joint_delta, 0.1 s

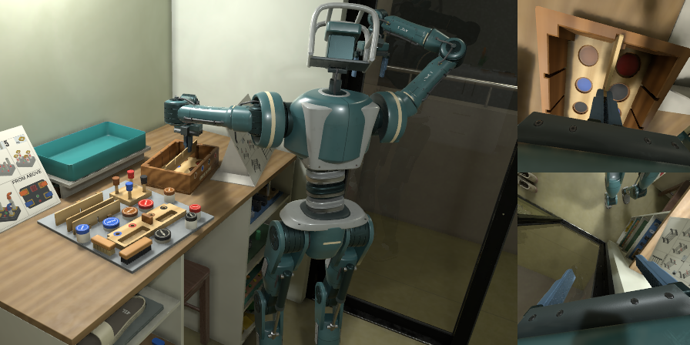R joints -7 132 43 106 -39 102 -139, 319 -267 472, 0 0 -100, 0 100 0, 110. L joints 81 57 -91 75 -93 80 -12, 521 404 93, 0 1 -100, -51 -86 -1, 4. Torso joints 489. Base. Camera -1299 623 869, 87 -26 -43, -25 -97 7

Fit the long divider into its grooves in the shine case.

L498500500499501498499496 B500500500
